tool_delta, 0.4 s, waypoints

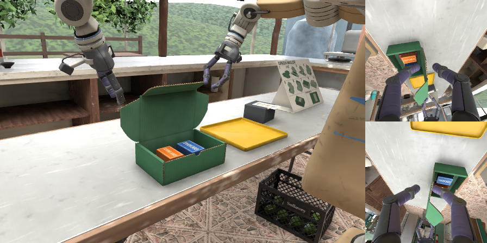R 103 157 885, -44 89 -12, 62 20 -76, 25, tips 0 -21 146, 0 21 146. L -168 161 655, 21 88 42, -60 -22 77, 26, tips 0 22 146, 0 -21 146. Base. Camera 1183, 1 32 95, 100 -4 0

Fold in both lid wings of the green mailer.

R498515507504500500501t500500500i500500500 L500497507500500502501t500500500i500500500 B500500500
